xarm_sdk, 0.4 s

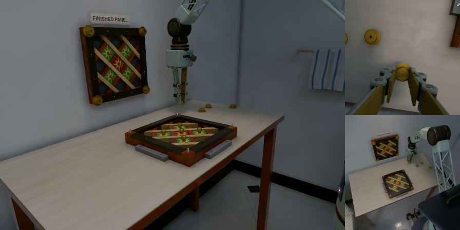R 860 -49 79, 1 0 -100, -2 100 0, 27. Base. Camera 92 876 359, 64 -71 -29, -75 -66 -3
arm.set_servo_cartesian([859.5, -49.4, 78.7, -180.0, 0.6, -178.8])
arm.set_gripper_position(128)
base.move(0.0, 0.0, 0.0)

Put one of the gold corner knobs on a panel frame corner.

arm.set_servo_cartesian([830.6, 24.5, 112.8, -179.9, 0.0, -157.6])
arm.set_gripper_position(0)
